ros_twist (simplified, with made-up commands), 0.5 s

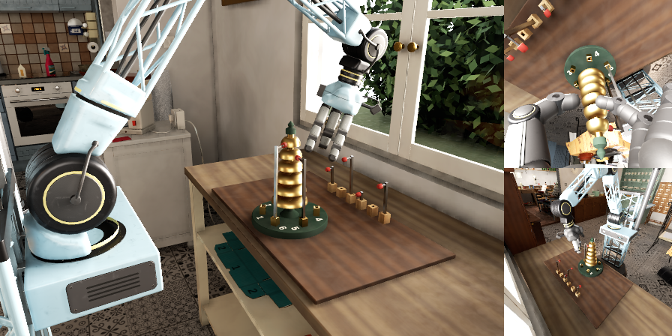R 686 88 232, -28 17 -95, -68 -73 7, 24, tips 0 -25 157, 30 125 157, 0 23 160, -30 125 157. Base. Camera 41 -703 529, 45 83 -33, 88 -48 -2

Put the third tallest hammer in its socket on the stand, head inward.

twist: {linear: {x: 0.170, y: 0.071, z: -0.057}, angular: {x: 0.00, y: 0.02, z: 1.07}}
gripper: {position: 0.025}
thumb: {thumb_x: 0.000, thumb_y: 0.000, thumb_z: 0.000}
index: {index_x: 0.000, index_y: 0.000, index_z: 0.000}
middle: {middle_x: 0.000, middle_y: 0.000, middle_z: 0.000}
ring: {ring_x: 0.000, ring_y: 0.000, ring_z: 0.000}
cmd_vel: {linear: {x: 0.000, y: 0.000}, angular: {z: 0.000}}
